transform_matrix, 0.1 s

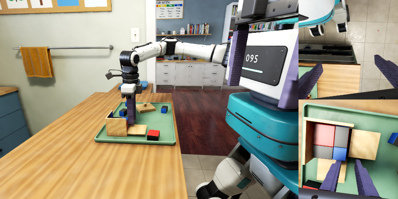R 512 -180 43, 1 0 -100, -19 -98 0, 32. L 262 172 269, 0 0 -100, 0 100 0, 128. Base. Camera 493 442 350, -9 -94 -33, -100 10 -1
right matrix: 0.982 -0.191 0.009 0.512 -0.191 -0.982 -0.001 -0.180 0.009 -0.001 -1.000 0.043; gripper: 0.032
left matrix: -1.000 0.000 0.000 0.262 0.000 1.000 0.000 0.172 0.000 0.000 -1.000 0.269; gripper: 0.128
base: 0.000 0.000 0.000

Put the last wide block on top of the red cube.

right matrix: 0.981 -0.191 0.010 0.505 -0.191 -0.982 -0.001 -0.178 0.010 -0.001 -1.000 0.052
